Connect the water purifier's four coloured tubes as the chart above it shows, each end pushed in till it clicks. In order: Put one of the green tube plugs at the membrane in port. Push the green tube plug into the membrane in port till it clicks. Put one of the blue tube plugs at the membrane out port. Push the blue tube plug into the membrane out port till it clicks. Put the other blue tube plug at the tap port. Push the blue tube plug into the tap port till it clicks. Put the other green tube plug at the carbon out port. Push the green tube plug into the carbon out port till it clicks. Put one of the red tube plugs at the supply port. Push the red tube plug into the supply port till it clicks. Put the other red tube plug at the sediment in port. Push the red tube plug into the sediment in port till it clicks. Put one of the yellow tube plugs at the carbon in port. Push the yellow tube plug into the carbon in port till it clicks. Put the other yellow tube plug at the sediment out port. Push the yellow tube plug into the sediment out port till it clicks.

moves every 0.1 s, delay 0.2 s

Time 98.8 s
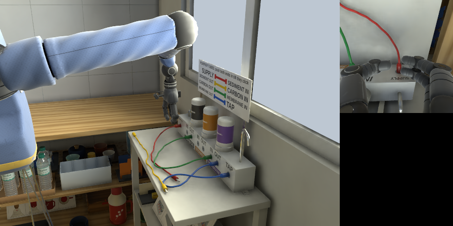C519 R498638608506600508478493597021t500477658i515521660m485521660e506521494

R499495447507516497500e513502440
R499496447507516497500e509501442
R498497447507516496500e507503442
R499497447507516496500e505506442
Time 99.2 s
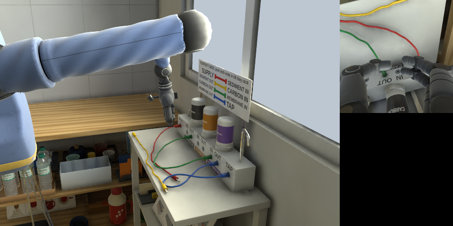C519 R498635588514598516499483599021t500478658i515521660m485521660e511521473

R500497447506516498500e501505448
R500499448501516502500e499501455
R501499449497517506500
R501500449495517508500e497499461
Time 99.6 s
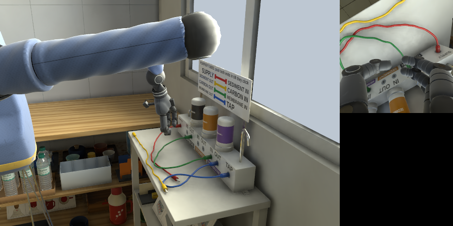C519 R498634561524594522525472593021t500478658i515521660m485521660e512521444

R501501448495517509500e493486463
R501501447495517509500e491484463
R501500448495516509500e492498458
R502504449495517509500e493508457
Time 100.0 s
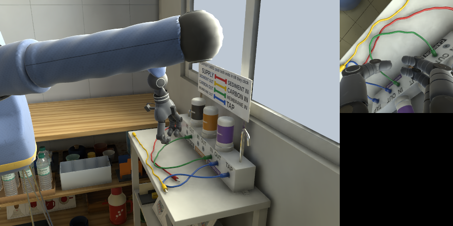C519 R499634538518598513551480584021t500478658i515521660m485521660e509517427

R502510452495517509500e493512461
R501519464496515508500e495514474
R500525477496512507500
R500523490497509505500
